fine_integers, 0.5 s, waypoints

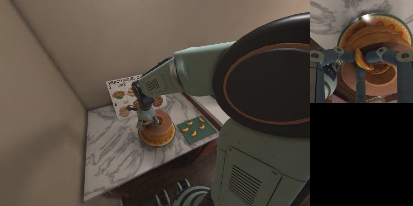R 376 94 159, 0 0 -100, 43 -90 0, 21, tips 0 -21 132, 15 8 132, -16 8 132. Base. Camera 50 179 650, 67 -27 -69, -38 -93 0
37579,9372,15881,30639,6939,-28,2104,0,-2080,13162,1543,803,13174,-1562,757,13187,0,0,0

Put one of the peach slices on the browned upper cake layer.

37581,9366,15790,30639,6944,-30,3584,0,-2543,13261,2206,1271,13275,-2190,1306,13279,-20,-15,0
